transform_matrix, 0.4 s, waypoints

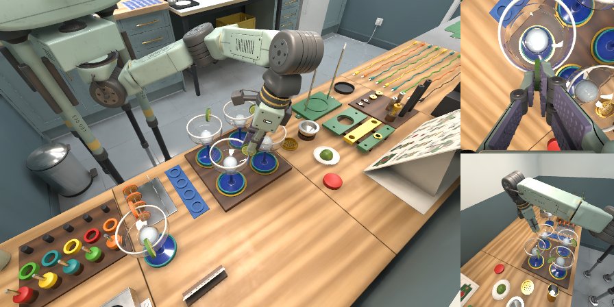R 767 84 206, -24 -13 -96, -49 87 0, 6. Base. Camera 986 -236 605, -46 49 -74, 76 64 -5
matrix: -0.837 -0.493 -0.238 0.767 -0.474 0.870 -0.135 0.084 0.274 0.000 -0.962 0.206; gripper: 0.006
base: 0.000 0.000 0.000

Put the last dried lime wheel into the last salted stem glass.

matrix: -0.833 -0.501 -0.235 0.767 -0.481 0.866 -0.138 0.084 0.272 -0.002 -0.962 0.195; gripper: 0.007
